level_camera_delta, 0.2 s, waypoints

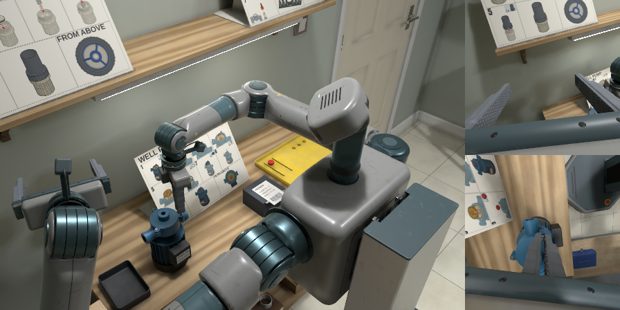R -173 909 925, 0 100 0, 42 0 -91, 7. L -357 543 647, -44 28 85, 89 3 45, 128. Base. Camera 1939, -1 61 79, 100 1 0

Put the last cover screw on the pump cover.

R501501501500500500493 L500500500 B500500500
